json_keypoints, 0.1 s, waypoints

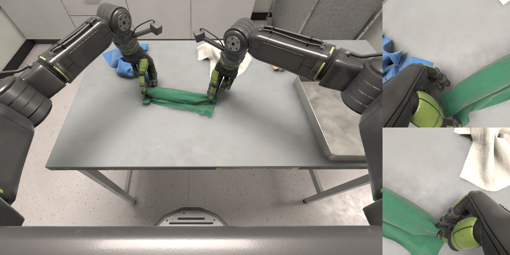R 521 -70 843, -47 28 -84, 84 -16 -52, 0, tips 14 37 125, 24 48 125, 6 48 126, -10 43 56, -22 42 51. L 554 147 855, -54 -8 -84, -84 17 52, 60, tips 15 -9 124, 24 -84 126, 6 -84 125, -10 -41 65, -22 -39 59. Base. Head 0 58. Camera 93 0 1326, 53 0 -85, 0 -100 0
{"right": {"points": [577.4, -102.6, 943.3, 512.5, -67.9, 847.9, 529.3, -71.1, 837.5], "thumb": [14.3, 37.0, 124.7], "index": [24.0, 47.9, 124.9], "middle": [6.0, 48.4, 126.2], "ring": [-10.0, 42.9, 56.0], "little": [-21.7, 41.6, 51.0]}, "left": {"points": [618.8, 155.8, 955.9, 520.4, 153.2, 876.4, 587.6, 140.0, 834.3], "thumb": [15.0, -8.9, 124.3], "index": [23.6, -84.3, 125.6], "middle": [6.4, -84.4, 125.3], "ring": [-9.8, -40.6, 65.4], "little": [-21.8, -39.5, 59.2]}, "base": [0.0, 0.0, 0.000], "head": [-0.002, 1.013]}

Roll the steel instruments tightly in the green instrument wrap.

{"right": {"points": [577.1, -102.8, 943.2, 512.2, -68.2, 847.8, 529.0, -71.4, 837.4], "thumb": [19.9, 74.4, 105.4], "index": [18.0, 31.5, 116.9], "middle": [4.1, 29.8, 113.6], "ring": [-9.9, 42.6, 55.9], "little": [-21.0, 40.8, 51.8]}, "left": {"points": [618.7, 155.4, 955.6, 521.4, 152.7, 875.1, 587.4, 139.9, 834.2], "thumb": [14.9, -11.5, 124.3], "index": [23.6, -82.3, 125.6], "middle": [6.4, -81.9, 125.3], "ring": [-9.8, -40.8, 65.2], "little": [-21.2, -39.9, 57.5]}, "base": [0.0, -0.8, 0.000], "head": [-0.005, 1.004]}
